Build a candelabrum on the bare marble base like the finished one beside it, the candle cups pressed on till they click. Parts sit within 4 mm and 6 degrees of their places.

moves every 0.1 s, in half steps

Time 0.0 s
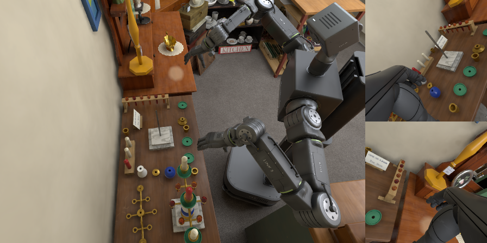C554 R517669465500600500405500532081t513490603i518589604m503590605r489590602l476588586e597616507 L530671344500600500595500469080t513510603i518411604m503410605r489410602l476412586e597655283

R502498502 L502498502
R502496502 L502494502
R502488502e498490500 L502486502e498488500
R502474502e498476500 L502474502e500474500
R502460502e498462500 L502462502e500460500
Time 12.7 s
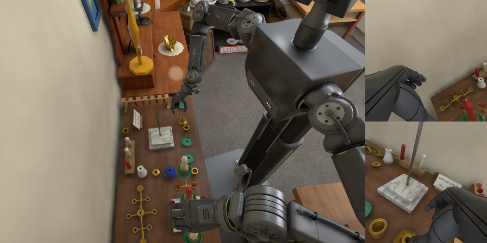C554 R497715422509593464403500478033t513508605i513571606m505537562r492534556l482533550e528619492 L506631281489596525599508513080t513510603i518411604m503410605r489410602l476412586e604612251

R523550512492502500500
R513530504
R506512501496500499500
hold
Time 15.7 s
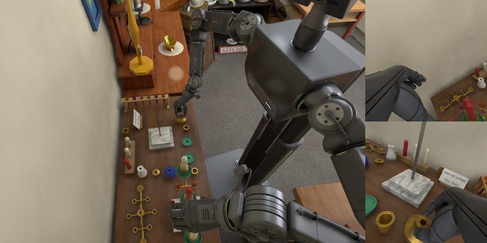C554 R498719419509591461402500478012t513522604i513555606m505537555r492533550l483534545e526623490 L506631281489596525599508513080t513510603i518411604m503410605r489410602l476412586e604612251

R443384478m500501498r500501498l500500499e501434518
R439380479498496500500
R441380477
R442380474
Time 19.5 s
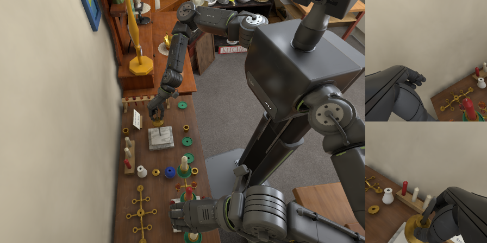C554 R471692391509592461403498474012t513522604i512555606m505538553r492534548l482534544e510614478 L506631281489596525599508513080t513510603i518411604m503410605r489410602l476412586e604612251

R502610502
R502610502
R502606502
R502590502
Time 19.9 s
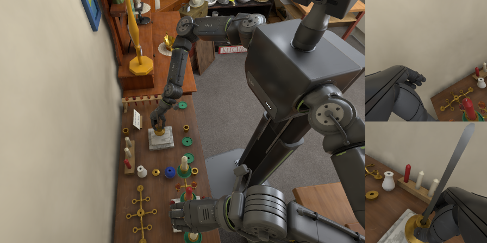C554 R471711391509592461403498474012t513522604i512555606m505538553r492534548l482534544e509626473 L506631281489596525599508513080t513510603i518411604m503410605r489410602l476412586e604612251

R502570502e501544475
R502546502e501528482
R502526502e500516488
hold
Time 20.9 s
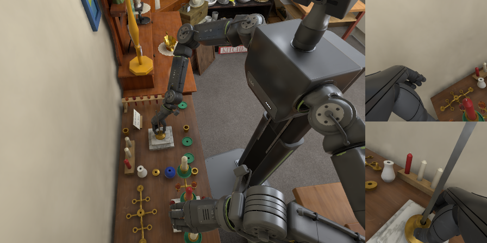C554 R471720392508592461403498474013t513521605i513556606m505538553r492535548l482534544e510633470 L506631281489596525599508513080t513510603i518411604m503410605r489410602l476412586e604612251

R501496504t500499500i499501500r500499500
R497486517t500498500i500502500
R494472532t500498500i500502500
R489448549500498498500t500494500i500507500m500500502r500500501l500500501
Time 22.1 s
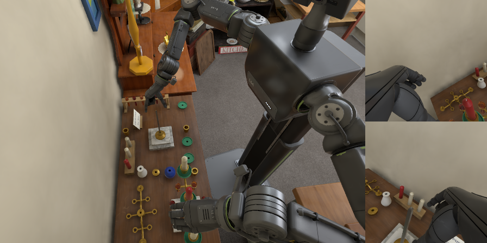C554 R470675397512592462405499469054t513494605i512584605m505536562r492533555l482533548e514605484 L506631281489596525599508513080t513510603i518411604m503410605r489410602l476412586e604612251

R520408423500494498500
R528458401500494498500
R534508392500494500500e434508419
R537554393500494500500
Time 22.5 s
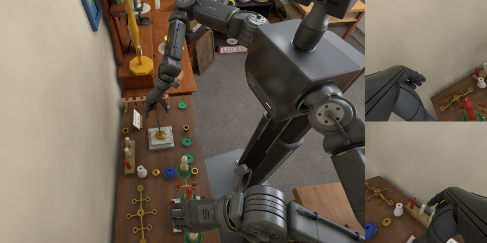C554 R474669380514592463406500466054t513494605i512584605m505536562r492533555l482533550e506601476 L506631281489596525599508513080t513510603i518411604m503410605r489410602l476412586e604612251

R536578400
R532592410498496500500
R529602417
R525608426496498501500e480588414
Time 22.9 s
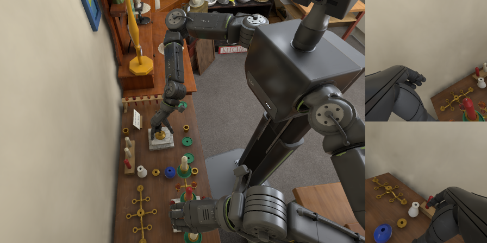C554 R479686364515592463407500463053t513494605i512584605m505536562r492533555l482533550e497613460 L506631281489596525599508513080t513510603i518411604m503410605r489410602l476412586e604612251

R523612428496498499500e488586415
R520616433
R519616437
R517604450498498500500
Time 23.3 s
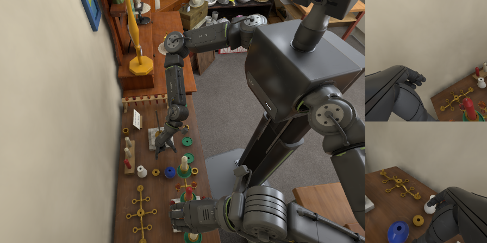C554 R482706351516591462407501462053t513494605i512584605m505536562r492533555l482533550e496628445 L506631281489596525599508513080t513510603i518411604m503410605r489410602l476412586e604612251

R515586462e519566448
R512560477e515544462
R508538488e510526476
hold
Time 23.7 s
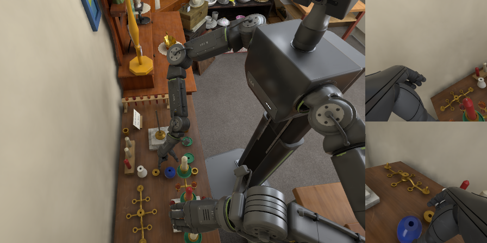C554 R484716346517591461408500462053t513494605i512584605m505536562r492533555l482533550e499637438 L506631281489596525599508513080t513510603i518411604m503410605r489410602l476412586e604612251

hold
R500500502
hold
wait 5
R501516494t500504500i500494500
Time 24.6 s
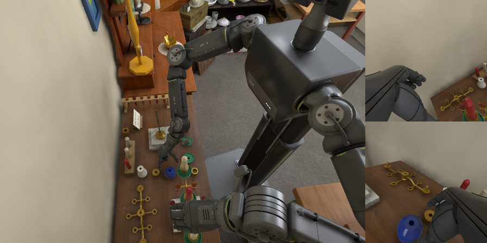C554 R484717346516591461408500462053t513494605i512584605m505536562r492533555l482533550e499638437 L506631281489596525599508513080t513510603i518411604m503410605r489410602l476412586e604612251

R501534485
R505546481t500504500i500495500
R508544480t500503500i500495500
R508534486t500503500i500495500
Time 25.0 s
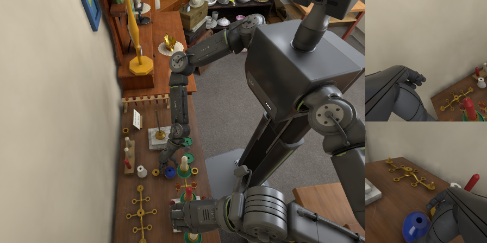C554 R484724343517591461408500462044t513500605i512576605m505536562r492533555l482533550e501643433 L506631281489596525599508513080t513510603i518411604m503410605r489410602l476412586e604612251

R506524491t500503500i500495500
R504514497t500503500i500495500
Rt500503500i500495500
Rt500503500i500495500
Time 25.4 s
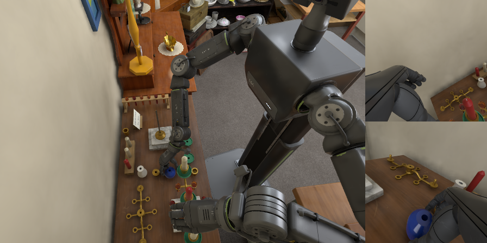C554 R485727341516591461408500462037t513504605i512569605m505536562r492533555l482533550e503646431 L506631281489596525599508513080t513510603i518411604m503410605r489410602l476412586e604612251

Rt500503500i500495500
Rt500503500i500498500
Rt500503500i500501500
Ri500501500
Ri501496500
R500498502498500500500t500506500i501490499m500500498r499501499l501500499
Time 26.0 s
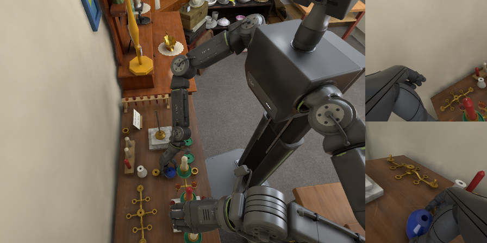C554 R485727342516591461408500462033t513507605i512569605m505536562r492533555l482533550e503646431 L506631281489596525599508513080t513510603i518411604m503410605r489410602l476412586e604612251

Rt500511499i501486498m500500497r500500497l501500498
R502496502t501511499
R503488504t501513499i501488499m500500497r500500498l501500498
R500466508m500500497r500500498l500500498e483474509
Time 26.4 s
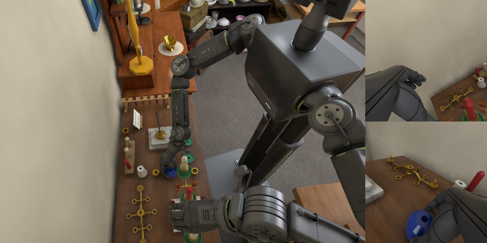C554 R485726341516590460408500462032t512507605i512566605m505536559r492533552l483533547e503646431 L506631281489596525599508513080t513510603i518411604m503410605r489410602l476412586e604612251

R497438515r500500498e474454521
R491408530500498500500m500500497r500500498l500500498e465432541
R487390547e465418560
R483378558m500500497r500500498l500501498e469408571
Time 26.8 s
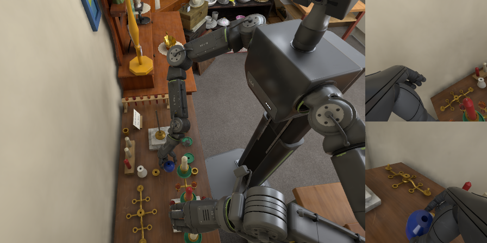C554 R483713346516590461408500461032t512507605i512566606m505536556r492533550l482533545e498636438 L506631281489596525599508513080t513510603i518411604m503410605r489410602l476412586e604612251

R482376565500498500500e477406574
R480378567e488406576
R481380569m500501499r500501499l500501499e496402576
R483380570500498498500
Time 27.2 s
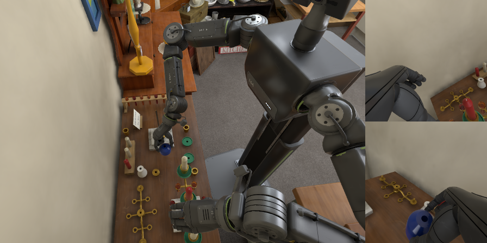C554 R480694356516591461408499461032t512507605i512566606m505536554r492533549l482534544e495619452 L506631281489596525599508513080t513510603i518411604m503410605r489410602l476412586e604612251

R485382572
R485380570500496500500
R485382570r499501499e534404573
R478392579
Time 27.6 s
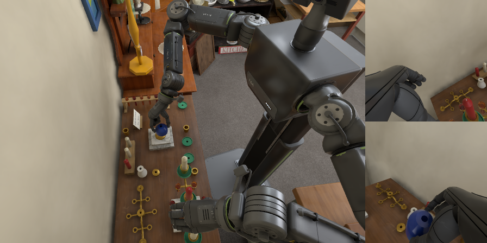C554 R477671369516591461409499460032t512507605i512566606m505537553r492534548l482535543e500603466 L506631281489596525599508513080t513510603i518411604m503410605r489410602l476412586e604612251

R473412593
R464440611500498498500e570472592
R460468620e574504588
R462490613e567518573
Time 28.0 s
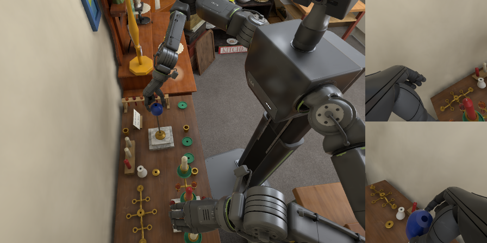C554 R472659387517590461409500459032t512507605i512566606m505537553r491535547l482535543e511596481 L506631281488596525599508513080t513510603i518411604m503410605r489410602l476412586e604612251

R469506593
R481512561
R492514532502498500500
hold
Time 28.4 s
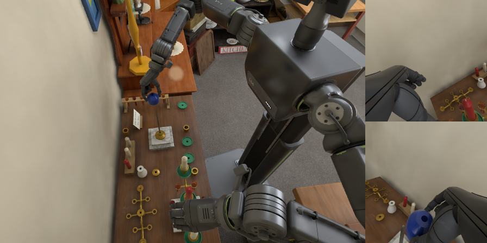C554 R467661400518590461409500458032t512507605i512566606m505537553r491535547l482535543e519599488 L506631281489596525599508513080t513510603i518411604m503410605r489410602l476412586e604612251

hold
hold
R502498502
hold
R504498499
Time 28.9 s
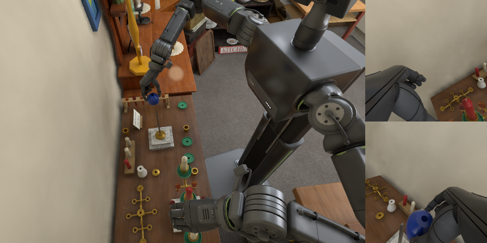C554 R467661400518591462409500458032t512507605i512566606m505537553r491535547l482535543e519599488 L506631281489596525599508513080t513510603i518411604m503410605r489410602l476412586e604612251

R509500484500500502500
R514500467502500502500
R518504456503500504500
R518508454
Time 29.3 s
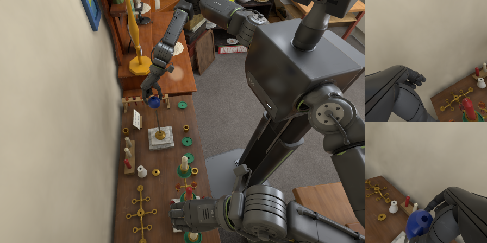C554 R469662395517591463409500458032t512507605i512566606m505537553r491535547l482535543e516599486 L506631281489596525599508513080t513510603i518411604m503410605r489410602l476412586e604612251

R514514467
R509520484
R506538497500500500500
R502560502
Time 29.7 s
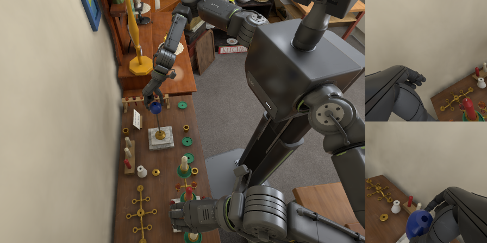C554 R470667391517591463409500458032t512507605i512566606m505537553r491535547l482535543e513600483 L506631281489596525599508513080t513510603i518411604m503410605r489410602l476412586e604612251

R502584502
R502602502
R502612502e481556473
R502614502
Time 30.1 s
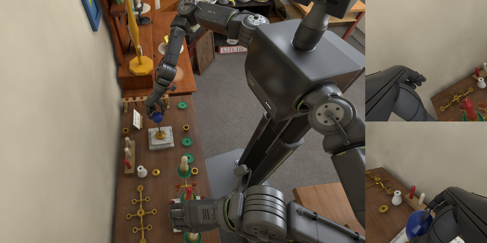C554 R470686391517591463409500458032t512507605i512566606m505537553r491535547l482535543e510609479 L506631281489596525599508513080t513510603i518411604m503410605r489410602l476412586e604612251

R502614502
R504610501
R504598501
R503578504
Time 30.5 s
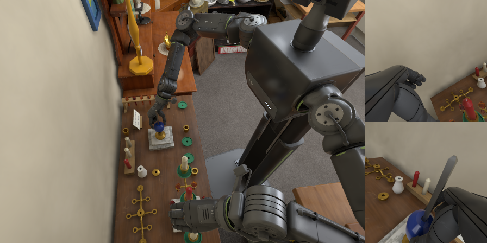C554 R471705391517591463409500458032t512507605i512566606m505537553r491535547l482535543e508621475 L506631281489596525599508513080t513510603i518411604m503410605r489410602l476412586e604612251

R502552502
R502532502
Rt502513499r500501499
R500504502
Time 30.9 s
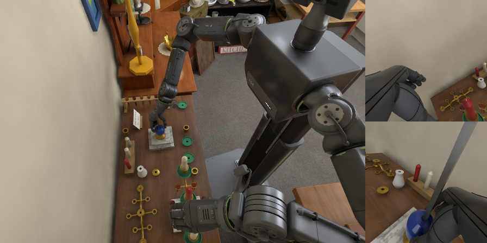C554 R471711391517591463409500458032t513507605i512566606m505537553r491535547l482535543e509627473 L506631281489596525599508513080t513510603i518411604m503410605r489410602l476412586e604612251

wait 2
R500498502t501509500i501490499
Rt500503500i500497500
R501498504t500499500i500501500
R501496504t500499500i500501500
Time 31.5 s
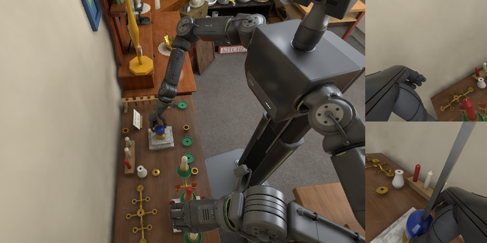C554 R470710392517591463409500458034t513506605i512567606m505537553r491536547l482535543e509627473 L506631281489596525599508513080t513510603i518411604m503410605r489410602l476412586e604612251

R495488515t500498500i500502500
R491474528500502500500t500498500i500502500
R491450536500510500500t500495500i500507500m500500501r500499501l500500501
R495428536498518498500t499494500i500509500m500499505l500499503e515450538
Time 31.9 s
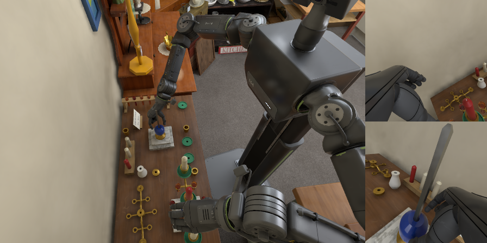C554 R469707395516591463409500460038t513503605i512570606m505537553r491536547l482535543e510623476 L506631281489596525599508513080t513510603i518411604m503410605r489410602l476412586e604612251

R504402524498522498500t499497500m500499506r500499505
R514386508498520498500m500499506r500499504l501499505
R517376491498520500500t500501500m500500504
R512374477498520500500t500501500m500500503r500500504l501499503
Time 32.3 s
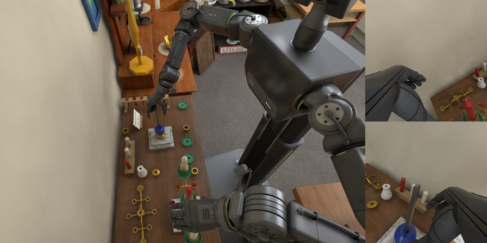C554 R470688398511591460404500472044t512500605i512577606m505536560r492534552l482533548e514614483 L506631281489596525599508513080t513510603i518411604m503410605r489410602l476412586e604612251

R509380460498522498500r500500504
R505392442498522498500r500500502l500500501e470468473
R507432417500526498500r500500501
R507474397500528500500r500500501
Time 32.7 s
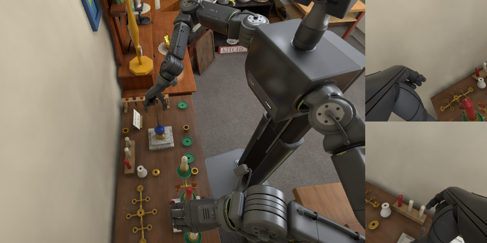C554 R471669388506590458401500486043t512501605i512577606m505536562r492534555l482533550e511608480 L506631281489596525599508513080t513510603i518411604m503410605r489410602l476412586e604612251

R508524391498528500500
R507560397496526501500
R508586413496524501500e457572394
R509602427494524501500e473576401
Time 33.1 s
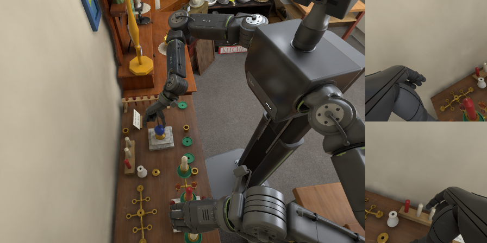C554 R471677370499590456400500503043t512501605i512577606m505536562r492534556l482533550e499617462 L506631281489596525599508513080t513510603i518411604m503410605r489410602l476412586e604612251

R509612439494522501500e487580411
R506618448494522501500e500584416 Le498498500
R506622454494520501500e512586422
R502622457494518503500e520584423
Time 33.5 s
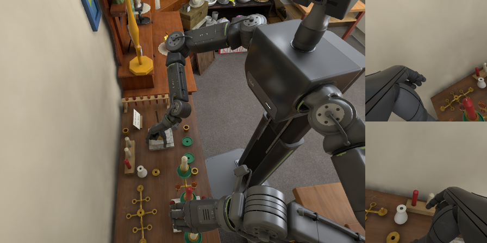C554 R471697359493588454401501516043t512501605i512577606m505536562r492534556l482533550e498632446 L506631281489596525599508513080t513510603i518411604m503410605r489410602l476412586e604612251

R500624457494518503500e528582421
R498620458496516503500e533578418
R497604462496514501500e535566426
R496582468496512501500e531552437
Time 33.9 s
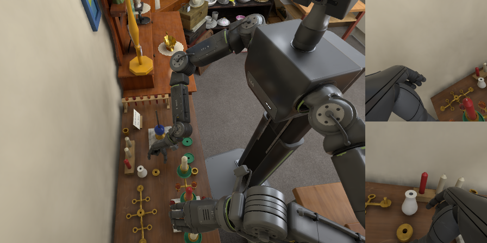C554 R470717351487587452403500526043t512501605i512577606m505536562r492534556l482533550e503645432 L506631281489596525599508513080t513510603i518411604m503410605r489410602l476412586e604611251

R496554480e524534455
R498534490e515520471
R500516498500502500500
hold
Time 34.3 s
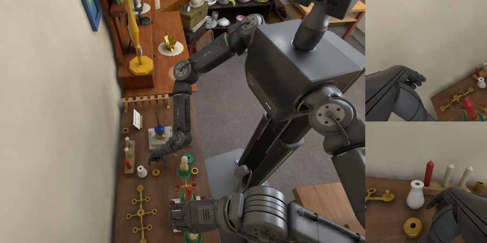C554 R470725347485586452404500530043t512501605i512577606m505536562r492534556l482533550e506650426 L506631281489596525599508513080t513510603i518411604m503410605r489410602l476412586e604612251

hold
hold
R495512497500500502500t500504500i500497500
R492524489
R491532485i500497500
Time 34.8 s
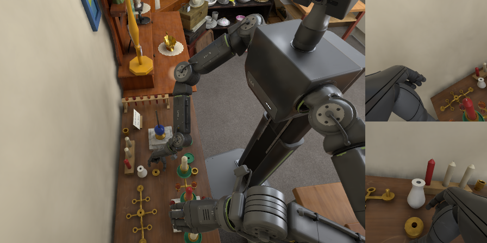C554 R469727346485587452405500530040t512503605i512575606m505536562r492534556l482533550e507651424 L506631281489596525599508513080t513510603i518411604m503410605r489410602l476412586e604612251

R495528485t500503500i500497500
R496522491t500503500i500497500
R499516494t500503500i500497500
Rt500503500i500497500
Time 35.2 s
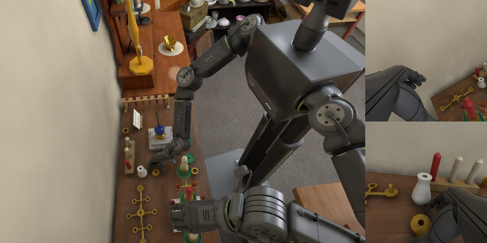C554 R468732344485587452405500530035t512507605i512572606m505536562r492534556l482533550e509653420 L506631281489596525599508513080t513510603i518411604m503410605r489410602l476412586e604612251

Rt500503500i500497500
Rt500503500i500497500
Rt500503500i500496500
Rt500504500i500496500
Rt500504500i500495500
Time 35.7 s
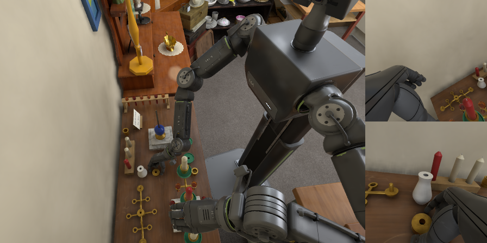C554 R468732344485587452405500530028t512511605i512567606m505536562r492534556l482533550e510653419 L506631281489596525599508513080t513510603i518411604m503410605r489410602l476412586e604612251

Rt500504500i500495500
Rt500504500i500494500
Rt500504500i500493500
Rt500504500i500493500
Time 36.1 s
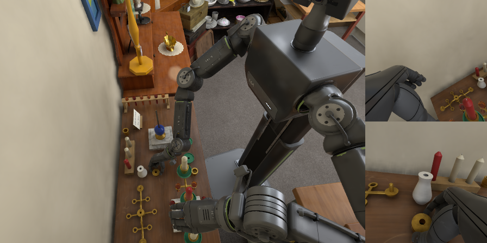C554 R468732344485587452405500530021t512515605i512561606m505536562r492534556l482533550e510653419 L506631281489596525599508513080t513510603i518411604m503410605r489410602l476412586e604612251

Rt500502499i500496499
Rt500507499i501492498m500500499r500500499l500500499
R500496502t501513498i502488497m500500497r500500497l500500498
R500490502t501514498i502488497l501500498
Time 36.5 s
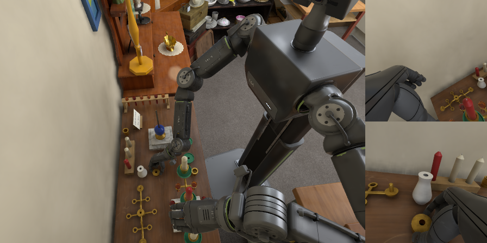C554 R468732344485587452405500530020t512515605i513559605m505536561r492534554l482533549e510653419 L506631281489596525599508513080t513510603i518411604m503410605r489410602l476412586e604612251

R501468506t501514497i501487497m500500497l501500498
R503444514500498500500i501487497m500500497r500500498l501500498e471470532
R503414528500494500500r500500498e458452557
R504394544502492500500m500500497r500500498l500500498e453440576
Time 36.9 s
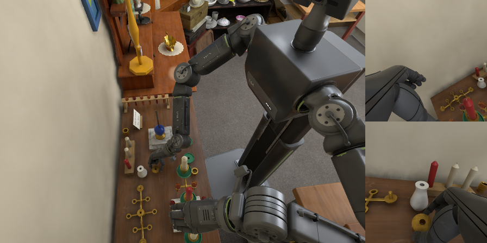C554 R468724345485587452404500529019t512516604i512559606m506536557r492534552l483533547e505649425 L506631281489596525599508513080t513510603i518411604m503410605r489410602l476412586e604612251

R502382555502490500500e458432587
R503378558502488500500t501513498m500500497r500500498l500500498e464428590
R501376559500486500500e472424589
R499378559500486500500e480424587
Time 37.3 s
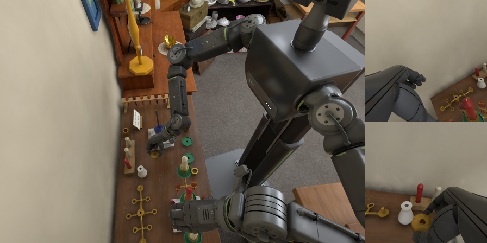C554 R468703355488587452403499522019t512516604i512559606m506536554r492534550l482533545e499637441 L506631281489596525599508513080t513510603i518411604m503410605r489410602l476412586e604611251

R497378560500484500500m500501499r500501498l500501499e488422588
R495378560502482498500e496420588
R495378562500478498500e505414589
R496382566500476498500e518418592
